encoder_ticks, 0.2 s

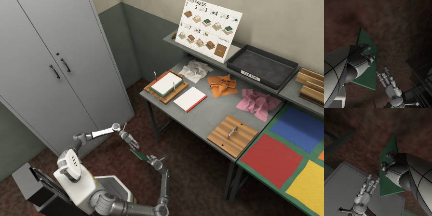R joints 32 41 -47 88 -70 46 -69, 581 -13 357, 13 98 17, 0 17 -98, 21, tips 30 104 101, 28 155 104, 6 128 133, -18 160 101. L joints 25 50 -37 83 -60 59 -85, 583 146 356, 10 -98 17, 0 18 98, 21, tips 30 -105 101, 29 -155 105, 6 -128 133, -19 -165 93. Torso joints 178. Base. Camera 152 -925 2050, 39 52 -76, 69 -71 -14
2416,2517,1517,3050,1246,2568,1260,21,30,104,101,28,155,104,6,128,133,-18,160,101,2337,2613,1622,2995,1368,2718,1086,21,30,-105,101,29,-155,105,6,-128,133,-19,-165,93,178,0,0,2048

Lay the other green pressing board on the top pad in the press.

2426,2516,1528,3059,1248,2542,1298,21,30,104,102,28,155,104,6,128,133,-19,157,105,2346,2609,1636,3004,1379,2697,1112,21,31,-104,101,29,-155,104,6,-128,133,-19,-156,105,178,0,0,2048
